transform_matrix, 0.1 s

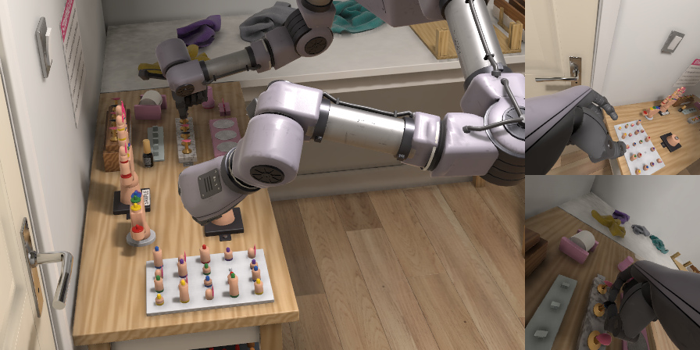R 314 -556 50, 0 0 -100, -46 -89 0, 0, tips 15 34 108, 21 53 109, 5 44 68, -12 41 61, -27 38 54. L 441 312 310, -29 -67 -69, -96 25 16, 24, tips 15 -20 125, 23 -73 125, 5 -43 74, -11 -40 66, -27 -38 59. Base. Camera 675 1431 949, -24 -85 -47, -96 29 -5
right matrix: 0.887 -0.461 -0.001 0.314 -0.461 -0.887 0.000 -0.556 -0.001 0.001 -1.000 0.050; gripper: 0.000; thumb: 0.015 0.034 0.108; index: 0.021 0.053 0.109; middle: 0.005 0.044 0.068; ring: -0.012 0.041 0.061; little: -0.027 0.038 0.054
left matrix: -0.067 -0.956 -0.285 0.441 -0.702 0.249 -0.668 0.312 0.709 0.155 -0.687 0.310; gripper: 0.024; thumb: 0.015 -0.020 0.125; index: 0.023 -0.073 0.125; middle: 0.005 -0.043 0.074; ring: -0.011 -0.040 0.066; little: -0.027 -0.038 0.059
base: 0.000 0.000 0.000

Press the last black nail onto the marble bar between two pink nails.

right matrix: 0.862 -0.507 -0.001 0.317 -0.507 -0.862 0.000 -0.556 -0.001 0.001 -1.000 0.044; thumb: 0.016 0.038 0.106; index: 0.021 0.050 0.108; ring: -0.011 0.041 0.061
left matrix: -0.067 -0.956 -0.286 0.440 -0.701 0.249 -0.668 0.312 0.710 0.156 -0.687 0.310; gripper: 0.023; thumb: 0.014 -0.019 0.124; little: -0.027 -0.038 0.060
